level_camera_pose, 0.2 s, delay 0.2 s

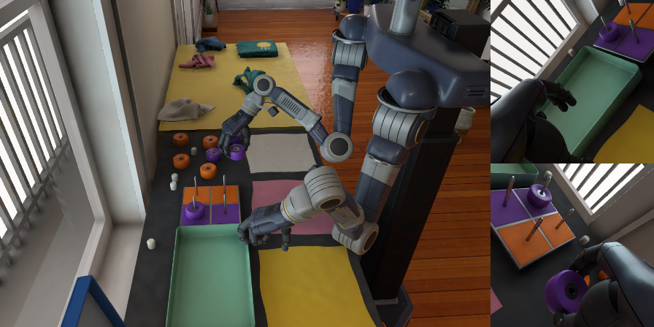R -30 741 1066, 0 100 0, -88 0 -48, 50, tips 15 14 124, 24 79 125, 6 78 125, -10 42 56, -22 42 51. L 50 696 623, 0 100 0, 96 0 -29, 75, tips 14 -2 124, 24 -91 126, 6 -92 125, -10 -40 66, -21 -39 60. Base. Camera 848, 0 60 80, 100 0 0
R492685517500600500412500452050t500500500i500500500m500500500r500500500l500500500 L513674406500600500596500471075t500500500i500500500m500500500r500500500l500500500 B500500500

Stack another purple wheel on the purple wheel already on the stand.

R486678505500600500413500451035t501518497i499491499m500491498 L513674406500600500596500471074l500499500
